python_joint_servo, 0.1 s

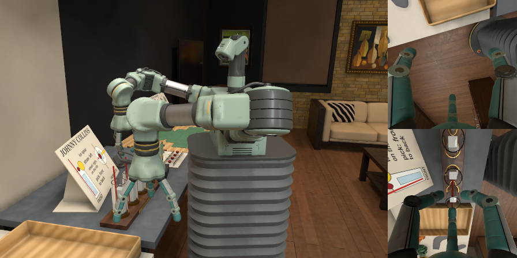R joints 106 16 -96 100 -110 108 94, 450 -28 268, -2 -6 -100, -70 72 -3, 38, tips 0 -27 147, 23 13 147, -23 13 147. L joints 1 110 0 124 -102 96 -87, 319 439 272, 0 0 -100, 0 -100 0, 142, tips 0 82 147, 71 -41 147, -71 -41 147. Torso joints 439. Base. Camera 251 1141 670, -6 -96 -26, -100 6 1
right.servo_j([1.843, 0.278, -1.677, 1.745, -1.912, 1.891, 1.636])
right.gripper.move(0.038)
right.move_thumb(0.000, -0.027, 0.147)
right.move_index(0.023, 0.013, 0.147)
right.move_middle(-0.023, 0.013, 0.147)
left.servo_j([0.023, 1.914, 0.002, 2.165, -1.779, 1.679, -1.515])
left.gripper.move(0.142)
left.move_thumb(0.000, 0.082, 0.147)
left.move_index(0.071, -0.041, 0.147)
left.move_middle(-0.071, -0.041, 0.147)
torso.move(0.439)
base.move(0.000, 0.000, 0.000)

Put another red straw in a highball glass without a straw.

right.servo_j([1.858, 0.277, -1.673, 1.736, -1.901, 1.902, 1.622])
right.move_index(0.024, 0.013, 0.147)
left.servo_j([0.022, 1.914, 0.003, 2.164, -1.778, 1.679, -1.515])
